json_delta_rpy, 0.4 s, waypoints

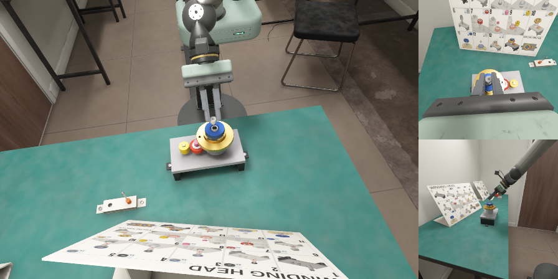R 638 -57 185, 71 -1 -71, -1 -100 0, 14. Base. Camera 1053 -98 643, -61 4 -80, 14 99 -6

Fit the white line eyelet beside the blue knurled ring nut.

{"arm": {"position": {"x": 0.3, "y": 2.0, "z": -6.0}, "rotation": {"roll": 0.1, "pitch": -0.1, "yaw": 0.1}, "grip": 0.00}, "base": {"forward": 0.8, "left": 0.1, "turn_left": 0.0}}
